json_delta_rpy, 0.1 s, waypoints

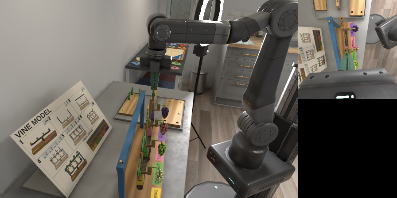R 457 -190 345, 0 -1 -100, -87 49 0, 2. Base. Camera 742 434 692, -34 -79 -51, -93 37 4

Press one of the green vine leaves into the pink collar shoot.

{"arm": {"position": {"x": 9.4, "y": 60.4, "z": -29.0}, "rotation": {"roll": 0.4, "pitch": 0.0, "yaw": 0.1}, "grip": 0.00}, "base": {"forward": -0.2, "left": 0.0, "turn_left": 0.0}}
